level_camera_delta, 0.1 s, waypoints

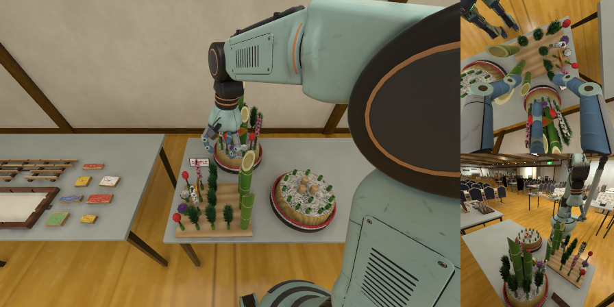R -21 388 384, -7 100 -6, -64 0 77, 60, tips 0 -38 147, 33 19 147, -33 19 147. Base. Camera 817, 0 73 68, 100 0 0

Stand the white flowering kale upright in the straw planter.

R405525515499505503499t500500500i500500500m500500500 B500500500
